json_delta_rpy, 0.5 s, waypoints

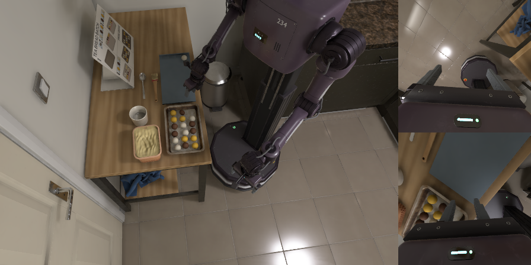R 256 -301 877, 18 -18 -97, -98 -6 -18, 44. L 423 239 912, 0 0 -100, 0 -100 0, 110. Base. Camera 824 379 2014, -33 -36 -87, -74 68 1

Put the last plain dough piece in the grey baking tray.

{"right": {"position": {"x": -98.1, "y": -161.5, "z": -1.7}, "rotation": {"roll": 6.2, "pitch": 1.8, "yaw": 8.8}}, "left": {"position": {"x": 0.4, "y": 0.4, "z": -0.1}}}
